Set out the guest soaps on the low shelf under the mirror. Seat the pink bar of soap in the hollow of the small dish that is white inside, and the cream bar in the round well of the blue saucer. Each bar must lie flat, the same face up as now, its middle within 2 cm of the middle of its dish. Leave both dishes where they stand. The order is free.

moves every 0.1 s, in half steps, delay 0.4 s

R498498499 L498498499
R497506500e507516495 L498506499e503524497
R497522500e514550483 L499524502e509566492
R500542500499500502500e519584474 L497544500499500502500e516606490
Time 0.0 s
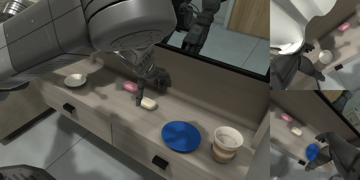C538 R513618397500600500559500581096t515488623i521606624m504606625r487607622l472604602e497520315 L421619464500600500442500419096t515512623i521394624m504394625r487393622l472396602e336586478

R500556500e521606471 L500558500e522626489
R499558502497500500500e520610473 L500558500499500502500e525624489
R497550500e513600475 L498550499e525610492
R498540499e508588478 L496540499e527598496
R497536497e504586477 L497538500e529588503
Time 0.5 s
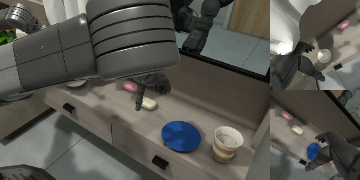C538 R513624397499600499559501581096t515488623i521606624m504606625r487607622l472604602e499529312 L421625464499600499441499419096t515512623i521394624m504394625r487393622l472396602e337597477

R496530499501500498500e501584477 L498532499501500498500e526558522
R497518500e494566479 L498518499e528530541
R498500499503500500500e493542484 L497500500503500497500e519502534
R497490497e495518491 L497492500e508494515
R497488497501500498500
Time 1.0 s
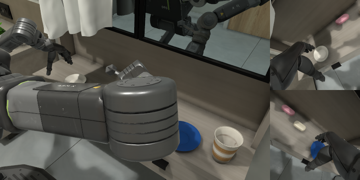C538 R513637397499600499559502581096t515488623i521606624m504606625r487607622l472604602e502554305 L421638464499600498441498419096t515512623i521394624m504394625r487393622l472396602e344625475

hold
L498506499499500502500
hold
hold
R497504513t500504501i500497501m500496500r500496500l500497502
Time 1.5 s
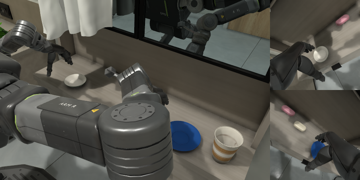C538 R513637397500600500559500581096t515488623i521606624m504606625r487607622l472604602e501563301 L420638464500600500441500419096t515512623i521394624m504394625r487393622l472396602e347627481

R497510526t500509501i500491501m500491500r500491500l500493504
R499518538t500504501i500497501m500499500r500495500l500496502e530506548
R500518544t500521503i500489502m500493500r500494500l500495502
R496520551t500504500i500497500m500496500r500497500
R495524559t500501499r500496500
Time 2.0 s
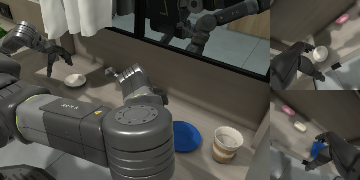C538 R513638399500600500559500581096t515490624i521604625m504604625r488604622l472603603e502565302 L421639464500600500441500419096t515512623i521394624m504394625r487393622l472396602e347628481

R497532576i500501498m500498500
R495540590t500513501i500494501m500494500r500499500
R495544600t500499500i500500499m500499500
R495542597i500502500
R495536584
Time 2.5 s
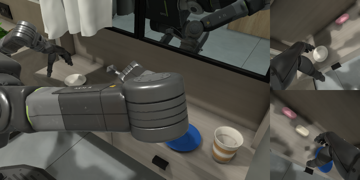C538 R513644411500600500559500581081t515500625i521595626m504596625r488596622l473593608e508561318 L421639464500600500441500419096t515512623i521394624m504394625r487393622l472396602e348628481

R496526564501500498500
R498516543
R498508524e504520527
R499502510
hold
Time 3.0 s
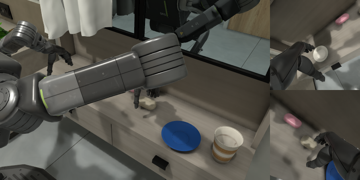C538 R511655434499600500559501581081t515499625i521596626m504595625r488596622l473593608e512560349 L421639464500600500441500419096t515512623i521394624m504394625r487393622l472396602e348628481

hold
hold
hold
hold
R500496497
hold
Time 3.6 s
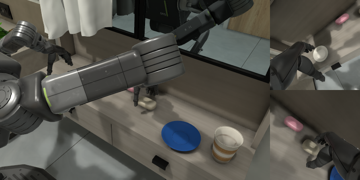C538 R511657439500600500559500581082t515499625i521596626m504595625r488596622l473593608e512563356 L421639464500600500441500419096t515512623i521394624m504394625r487393622l472396602e347628481

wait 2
R505502509t500504500i500496500m500496500r500496500l500494501
R513508521m500495500r500495500e502514523
R520524529t500504500i500496500m500495500r500495500l500495501e505534528 Le500500500
R520536529t500504500i500496500m500495500r500495500l499500499e506540531
R513538519t500504500i500496500m500495500r500495500l499502499e504536527
R505536507t500504500i500496500m500495500r500495500l499503498
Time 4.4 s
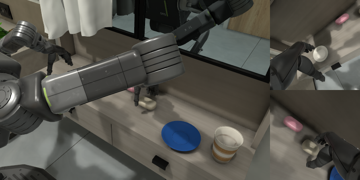C538 R512657440500600500559500581078t515501625i521594626m504593625r488594622l473588609e512563356 L421639464500600500441500419096t515512623i521394624m504394625r487393622l472396602e347628481

R500528500t500504500i500496500m500495500r500495500l499503498
R499516502t500504500i500496500m500495500r500495500l499504498
Rt500504500i500496500m500495500r500495500l499508498
R498500499t500504500i500496500m500495500r500495500
Rt500504500i500496500m500495500r500495500
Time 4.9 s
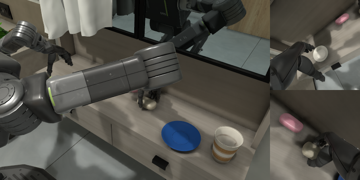C538 R515666445500600500559500581065t515506625i521588626m504585625r488586622l473582611e513570362 L421639464500600500441500419096t515512623i521394624m504394625r487393622l472396602e347627481

Rt500504500i500495500m500498500r500495500
Rt500499500i500495500m500501500r500495500
Ri500495500m500501500r500501500
Rt500501500i500499500m500499500r500499500
Rt500509499i500498499m500497499
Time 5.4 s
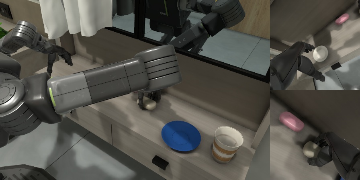C538 R515668445500600500559500581055t515511625i521581626m504579626r488578622l472590609e514572362 L421639464500600500441500419096t515512623i521394624m504394625r487393622l472396602e347627481

Rt500516499i500496499m500496499
Rt500518498i500493499m500496499r500498500
Ri500492499m500495499r500497499
Rt500516498i500490499m500494499
hold
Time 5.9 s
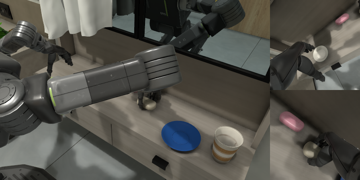C538 R515668445500600500559500581053t516511624i521578625m504578625r488577622l472590609e514572362 L421639464500600500441500419096t515512623i521394624m504394625r487393622l472396602e347627481

hold
Ri500491499
R498496499
R498486499
R500474497
R506456487
R517446470
R535458443 L498496499
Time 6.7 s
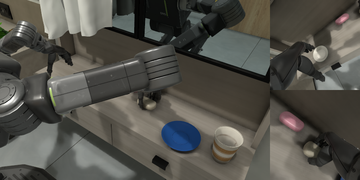C538 R515667445500600500559500581050t516513624i521577625m504577625r487577621l472590609e514572362 L421639464500600500441500419096t515512623i521394624m504394625r487393622l472396602e347627481

R548478420
R556494408
R555496405
R555498405
R557496407
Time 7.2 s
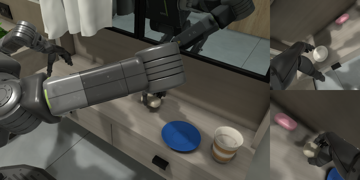C538 R521659437500600500559500581050t516513624i521577625m504577625r487577621l472590609e514566353 L420639464500600500441500419096t515512623i521394624m504394625r487393622l472396602e347627481

R556496408
R555496408
R548500418
R538504435
R523510460
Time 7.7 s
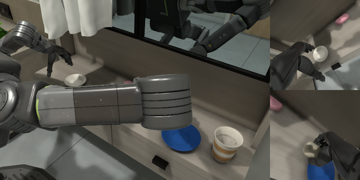C538 R536659414500600500559500581050t516513624i521577625m504577625r487577621l472590609e514568329 L421639464500600500441500419096t515512623i521394624m504394625r487393622l472396602e347627481

R511512481
R502508491
R500500497
Rt499516498
hold
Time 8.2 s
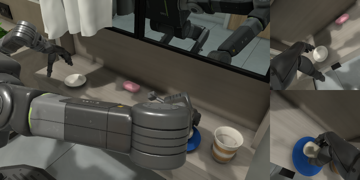C538 R546661398500600500559500581050t516513624i521577625m504577625r487577621l472590609e510572314 L421639464500600500441500419096t515512623i521394624m504394625r487393622l472396602e347627481

hold
hold
hold
R496496502
hold
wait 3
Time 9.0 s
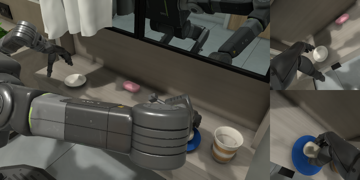C538 R546662398500600500559500581050t515513624i521577625m504577625r487577621l472590609e510573314 L421639464500600500441500419096t515512623i521394624m504394625r487393622l472396602e347627481

R498498499
R498502499
R498506499
R498506499
R497506500
R497506500
R497506500
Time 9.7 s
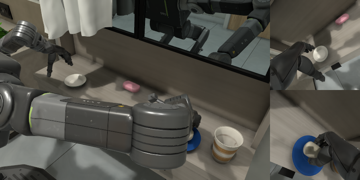C538 R546663398500600500559500581050t515513624i521577625m504577625r487577621l472590609e510573314 L421639464500600500441500419096t515512623i521394624m504394625r487393622l472396602e347627481

R498506499
R498506499
R498506499
R498506499
R498506499
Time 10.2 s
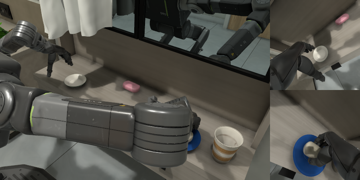C538 R546665398500600500559500581050t515513624i521577625m504577625r487577621l472590609e511574315 L421639464500600500441500419096t515512623i521394624m504394625r487393622l472396602e347627481

R498496499
hold
hold
hold
hold
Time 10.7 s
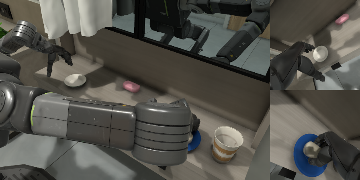C538 R546667398500600500559500581050t515512624i521577625m504577625r487577621l472590609e511574316 L421639464500600500441500419096t515512623i521394624m504394625r487393622l472396602e347627481

hold
Rt500509499i499496499m500497499r500499500 L497512500498500496500t500495501i500505501m500505500r500505500l500503502e482496503
Rt500501500i500499500m500499500r500499500 L501530498495500493500t500490501i500510501m500511500r500511500l500508504e468496504
R497494500t500499500i500501500m500501500r500501500l500501500 L517552496492500491500t500492502i500505501m500504500r500507500l500505503e470512493
R497490500t500499500i500502500m500502500r500502500l500502499 L540564489489500488500t500478503i500511502m500507501r500506500l500504502e490530481
R498480499t500499500i500502500m500503500r500503500l500503499 L568554484492498488500t500498500i500502500m500503500r500502500l501500500e529536477
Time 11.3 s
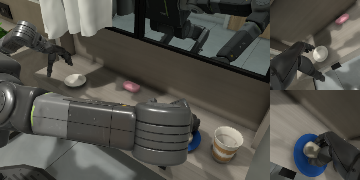C538 R546667398500600500559500581050t515512624i521577625m504577625r487577621l472590609e511574316 L421639464500600500441500419096t515512623i521394624m504394625r487393622l472396602e347627481

R497468495t500498500i500503500m500503500r500503500l500504499 L589532478495498491500t500488501i500507501m500505500l500502501e569528479
R487454481t500494500i500508500m500508500r500509500l499507497 L601514475497500495500t500510498i500496499m500500499l500501500
R474446465t500496500i500507500l500505498e462570411 L599504475498500496500t500497500i500501500m500502500
R466454459t500498500r500506500l500503499e451646397 L580500478t500508498i500497499m500499500
R462472461l500501500e446668424 L561498483500500497500t500495500i500502500m500502500
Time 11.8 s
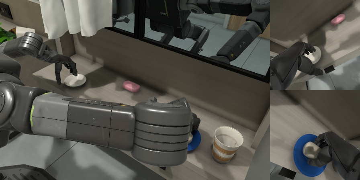C538 R546665398500600500559500581055t515510624i521580625m504580625r487578621l473590609e511574315 L429651462507600493442499419073t515494626i521407627m504404626r488404622l472402606e345631479

R465484461t500501500l500498501e449630455 L549500488t500505499i500498499m500499500
R466484459l500497501 L545498490498500496500
R463480448l500496501 L556498486
R451476431l500497501 L578500482
R445472423l500498501 L596500481500500497500
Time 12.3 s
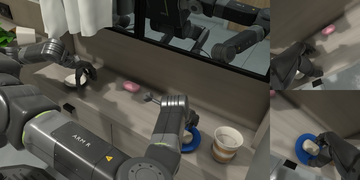C538 R541655391500600501559499581067t515506624i521587625m504587625r487587621l472595607e502597297 L451653457510599492442499419077t515498625i521406626m504406625r488404622l473407608e365633474

R446474427 L604502488498500496500e581480466
R455478442 L603504505e572474469
R469484459 L598508527e563470474
R482490477 L586510543500500497500e550456490
R491496490 L567510553e535444505
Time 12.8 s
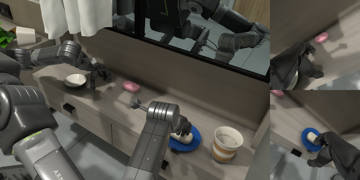C538 R531651377500600501559499581066t515506624i521587625m504587625r487587621l472591609e485619286 L468654454511599491442499419081t515501625i521405625m504405625r488404622l473407608e380632469

R497496497 L546506551e522448511
L526502537500498497500e514464509
L512500523e507480504
L504498511e503490503
hold
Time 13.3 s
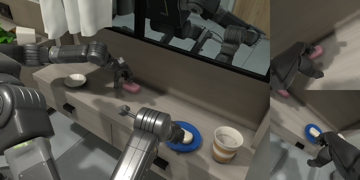C538 R524648368500600500559500581066t515506624i521587625m504587625r487587621l473590609e475624282 L491657460512599490441499419082t515501624i521405625m504405625r488404622l473407608e394622465

hold
hold
hold
hold
L497496500
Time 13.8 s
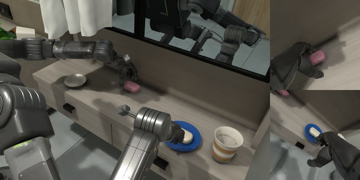C538 R524648367500600500559500581066t515506624i521587625m504587625r487587621l473590609e475624282 L496657466513599489442499419082t515501624i521405625m504405625r488404622l473407608e396617466

L496494499
hold
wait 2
L507502511t500495500i500506500m500505500r500505500l500506502e507488498
L516510521e513478497
L523522529i500506500m500505500r500505500l500506501e517476496
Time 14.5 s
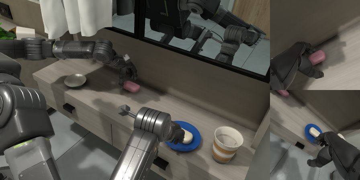C538 R524648367500600500559500581066t515506624i521587625m504587625r487587621l473590609e476624282 L495657466513599490442499418082t515501624i521405625m504405625r488404622l473407608e396617466

L520534529t500496500i500506500m500505500r500505500l499501499e518482491
L513538519t500496500i500506500m500505500r500505500l499499499e514488493
L505534507t500496500i500506500m500505500r500505500l499497498e509490495
L499526502t500496500i500506500m500505500r500505500l499497498e504498495
L497514500t500496500i500505500m500505500r500505500l499496498
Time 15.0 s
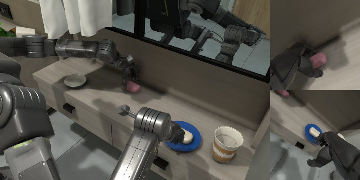C538 R524648367500600500559500581066t515506624i521587625m504587625r487587621l473590609e476624282 L499661470513599489442499419071t515496625i521411625m504410625r488409622l474416611e398614466

L496506499t500496500i500499500m500505500r500505500l499492498
Lt500496500i500498500m500505500r500505500
Lt500495500m500505500r500505500
Lt500498500i500502500m500501500r500505500
Lt500492499i500505500m500501499r500501500
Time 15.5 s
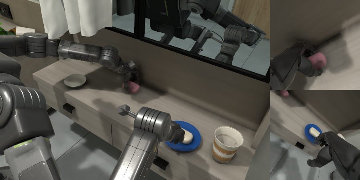C538 R524648367500600500559500581066t515506624i521587625m504587625r487587621l473590609e475624282 L500668472513599490442499419056t515490625i521420625m504418625r488417622l473417611e399612465

Lt500485499i500508500m500503499r500501500
Lt500484498i500508499m500504499r500502500
Lt500484498i500509499m500507499
hold
Lr500503499
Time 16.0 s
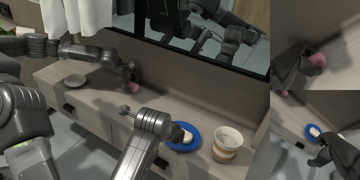C538 R524648367500600500559500581066t515506624i521587625m504587625r487587621l473590609e475624282 L500668472513599490442499418053t516488624i521420625m504420625r488421622l472410609e399612465

Lt499485498
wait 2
L498486499
L496472499
L482456503500496500500
L458448507500490500500
L429460511500480500500
L403480513500472500500e438500550
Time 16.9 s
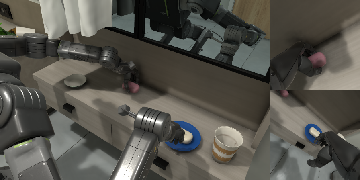C538 R524648367500600500559500581066t515506624i521587625m504587625r487587621l473590609e475624282 L500667472513599490442499418050t516486624i521422625m504421625r487422621l472410609e399611466

L391496516500468500500e430508546
L387498518500468500500e429510542
L388498516499468502500e432512535
L388500516499468502500e433510530
L388498516499468502500e431510526
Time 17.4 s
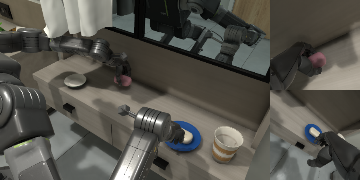C538 R524648367500600500559500581066t515506624i521587625m504587625r487587621l473590609e475624282 L487659474515599492452500412050t516486624i521422625m504421625r487422621l472410609e390610474

L388498516499468502500e432510522
L388498516500468503500e431510518
L391500516500468503500e433508515
L403500513499472502500e439506511
L420502512499476502500e450506507
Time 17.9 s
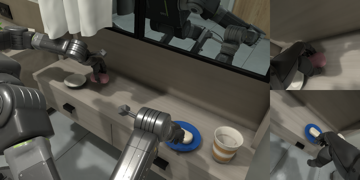C538 R524648367500600500559500581066t515506624i521587625m504587625r487587621l473590609e475624282 L460659478517598496479500402050t516486624i521422625m504421625r487422621l472410609e371612483

L445506506499484502500t498484498r501502500
L468508504500490500500
L486506501
hold
hold
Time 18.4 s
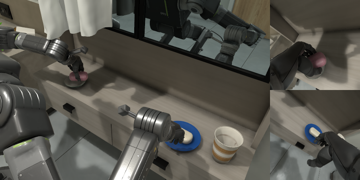C538 R524648367500600500559500581066t515506624i521587625m504587625r487587621l473590609e475624282 L435659481517598500504499400050t516486624i521422625m504421625r487422621l472410609e355614486

hold
hold
hold
Lt501484498i499508499
hold
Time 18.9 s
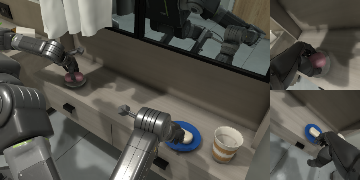C538 R524648367500600500559500581066t515506624i521587625m504587625r487587621l473590609e475624282 L431660481517598501508499400050t514486624i521422625m504421625r488421622l472410609e352615486

hold
hold
hold
L498500499
L498506499
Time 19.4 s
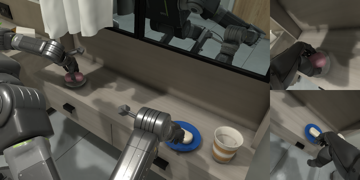C538 R524648367500600500559500581066t515506624i521587625m504587625r487587621l473590609e475624282 L431660481517599501508499400050t515486624i521422625m504421625r488421622l472410609e352615486

L499510502
L499510502
L497508500
L498506499
L498506499
L498508499
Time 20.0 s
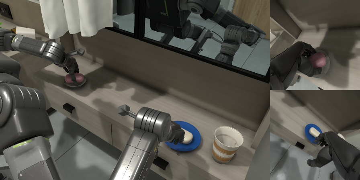C538 R524648367500600500559500581066t515506624i521587625m504587625r487587621l473590609e475624282 L431662481517599501508499400050t515486624i520422625m504421625r488421622l472410609e352616486

L497510500
L497510500
L498496499
L498494499
hold
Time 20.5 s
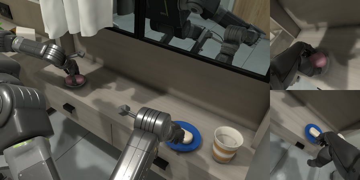C538 R524648367500600500559500581066t515506624i521587625m504587625r487587621l473590609e475624282 L431665481517599501508499400050t515486624i520422625m504421625r488422622l472410609e352617485

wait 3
Lt500489499i500506500m500504500
Lt500497500i500502500m500501500r500501500
Lt500501500i500499500m500499500r500499500
Lt500501500i500499500m500499500r500498500l500498499
Lt500501500i500498500m500498500r500497500
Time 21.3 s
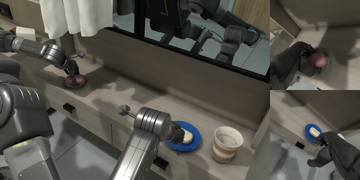C538 R524648367500600500559500581066t515506624i521587625m504587625r487587621l473590609e475624282 L431665481517599501508499400050t515486624i520422625m504421625r488422622l472410609e352618485

Lt500502500i500498500m500497500r500497500l500497499
Lt500506500i500493500m500494500r500493500l499493497
Lm500494500r500493500
Lt500504500l500496499
Lt500504500l500499499
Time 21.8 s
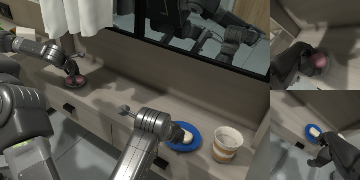C538 R524648367500600500559500581066t515506624i521587625m504587625r487587621l473590609e475624282 L431665481517599501508499400054t515489625i520420626m504420626r488420622l473411609e351618485

Lr499497500l500501500
L497498500l500502501
L498494499t500504499r499496500l500504502
L498482499t500504499
L499468494t500504499
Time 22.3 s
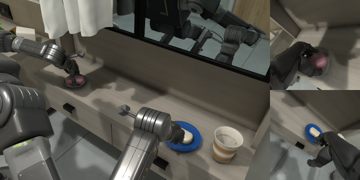C538 R524648367500600500559500581066t515506624i521587625m504587625r487587621l473590609e475624282 L431664481517599501508499400064t515492625i520413626m504413626r488414622l473406607e351618485

L501452477498504496500t501500500r500500501
L503446453495510491500t500498501r500501500
L502450426491514482500r500502500e502494501
L503462406488518477500e504504498
L505468397486520476500
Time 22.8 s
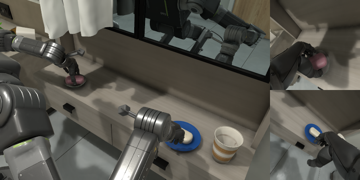C538 R524648367500600500559500581066t515506624i521587625m504587625r487587621l473590609e476624282 L431660481517598501508499400068t515496624i520413626m504413626r487410622l473410609e352616486

L506472399488520477500
L505474410488518480500
L503480424490514484500
L502484447493510489500
L502490470496506492500e508502496
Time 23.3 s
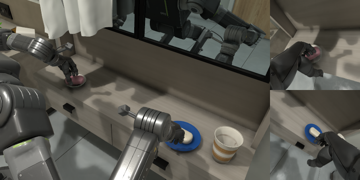C538 R524648367500600500559500581066t515506624i521587625m504587625r487587621l473590609e476624282 L433651462531595491495492400066t515494625i520413626m504413626r487412622l473410609e353617485

L499494486
hold
hold
hold
hold
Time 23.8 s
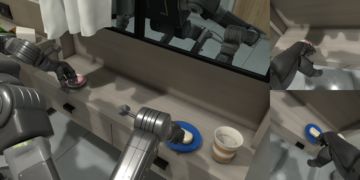C538 R524648367500600500559500581066t515506624i521587625m504587625r487587621l473590609e476624282 L435646445541589481483487402066t515494625i520413626m504413626r487412622l473410609e358621483

hold
hold
hold
hold
hold
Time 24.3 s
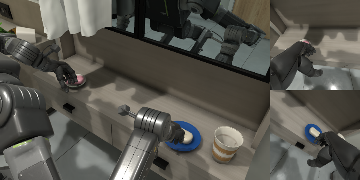C538 R524648367500600500559500581066t515506624i521587625m504587625r487587621l473590609e476624282 L435646445542589480482487402066t515494625i520413626m504413626r487412622l473410609e358620483

hold
hold
hold
hold
hold
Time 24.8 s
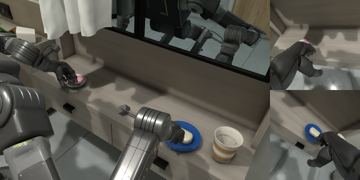C538 R524648367500600500559500581066t515506624i521587625m504587625r487587621l473590609e476624282 L435646445542589480482487402066t515494625i520413626m504413626r487412622l473410609e358620483

done
